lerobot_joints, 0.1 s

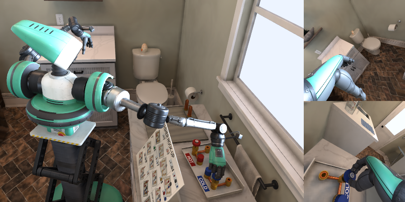R joints 91 114 -113 55 70 -85 115, -49 -819 928, -1 1 -100, -98 -18 1, 24, tips 15 27 125, 23 66 126, 7 66 126, -10 41 63, -22 40 57. L joints 93 32 -56 105 62 -108 59, 489 83 1237, 0 0 -100, -100 0 0, 96, tips 15 12 123, 21 -106 124, 4 -106 125, -13 -107 122, -28 -104 102. Torso joints 313. Base. Camera -918 -646 1884, 81 16 -56, 22 -97 4
{"right_j1.pos": 91.4, "right_j2.pos": 114.4, "right_j3.pos": -113.1, "right_j4.pos": 55.4, "right_j5.pos": 70.1, "right_j6.pos": -84.8, "right_j7.pos": 115.4, "right_grip.pos": 25, "right_thumb_x.pos": 15.5, "right_thumb_y.pos": 27.4, "right_thumb_z.pos": 124.6, "right_index_x.pos": 23.5, "right_index_y.pos": 66.5, "right_index_z.pos": 125.9, "right_middle_x.pos": 6.6, "right_middle_y.pos": 66.1, "right_middle_z.pos": 125.6, "right_ring_x.pos": -9.9, "right_ring_y.pos": 41.2, "right_ring_z.pos": 63.2, "right_little_x.pos": -21.7, "right_little_y.pos": 39.8, "right_little_z.pos": 57.3, "left_j1.pos": 93.3, "left_j2.pos": 31.9, "left_j3.pos": -55.9, "left_j4.pos": 104.5, "left_j5.pos": 61.9, "left_j6.pos": -107.8, "left_j7.pos": 58.7, "left_grip.pos": 100, "left_thumb_x.pos": 15.1, "left_thumb_y.pos": 12.0, "left_thumb_z.pos": 123.1, "left_index_x.pos": 21.1, "left_index_y.pos": -105.7, "left_index_z.pos": 124.2, "left_middle_x.pos": 4.0, "left_middle_y.pos": -106.2, "left_middle_z.pos": 125.3, "left_ring_x.pos": -12.5, "left_ring_y.pos": -106.9, "left_ring_z.pos": 121.6, "left_little_x.pos": -28.1, "left_little_y.pos": -104.4, "left_little_z.pos": 102.2, "t1.pos": 312.9, "forward.pos": 0.0, "left.pos": 0.0, "turn_left.pos": 0.0}

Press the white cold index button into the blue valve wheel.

{"right_j1.pos": 91.4, "right_j2.pos": 114.4, "right_j3.pos": -113.2, "right_j4.pos": 55.4, "right_j5.pos": 70.1, "right_j6.pos": -84.8, "right_j7.pos": 115.4, "right_grip.pos": 25, "right_thumb_x.pos": 15.6, "right_thumb_y.pos": 27.2, "right_thumb_z.pos": 124.7, "right_index_x.pos": 23.4, "right_index_y.pos": 66.3, "right_index_z.pos": 125.8, "right_middle_x.pos": 6.6, "right_middle_y.pos": 65.9, "right_middle_z.pos": 125.6, "right_ring_x.pos": -9.9, "right_ring_y.pos": 41.1, "right_ring_z.pos": 65.5, "right_little_x.pos": -20.8, "right_little_y.pos": 38.9, "right_little_z.pos": 59.5, "left_j1.pos": 93.3, "left_j2.pos": 31.9, "left_j3.pos": -55.9, "left_j4.pos": 104.5, "left_j5.pos": 61.9, "left_j6.pos": -107.8, "left_j7.pos": 58.8, "left_grip.pos": 100, "left_thumb_x.pos": 15.1, "left_thumb_y.pos": 12.0, "left_thumb_z.pos": 123.1, "left_index_x.pos": 21.1, "left_index_y.pos": -105.7, "left_index_z.pos": 124.2, "left_middle_x.pos": 4.0, "left_middle_y.pos": -106.2, "left_middle_z.pos": 125.3, "left_ring_x.pos": -12.5, "left_ring_y.pos": -106.9, "left_ring_z.pos": 121.6, "left_little_x.pos": -28.1, "left_little_y.pos": -104.4, "left_little_z.pos": 102.2, "t1.pos": 312.9, "forward.pos": 0.0, "left.pos": 0.0, "turn_left.pos": 0.0}
